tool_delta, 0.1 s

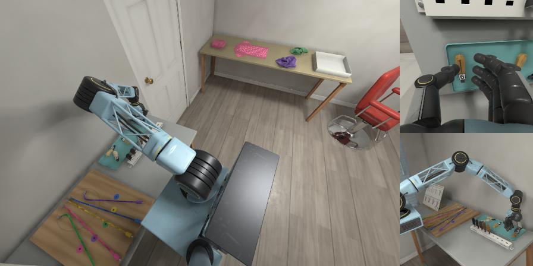R -496 922 759, -5 99 -13, -44 -14 -89, 28, tips 0 -27 176, 30 24 178, 0 24 178, -30 24 178. Base. Camera 968, 0 82 57, 100 0 0

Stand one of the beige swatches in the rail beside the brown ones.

R488494507512499490501t500500500i500499500m500500500r500500500 B500500500
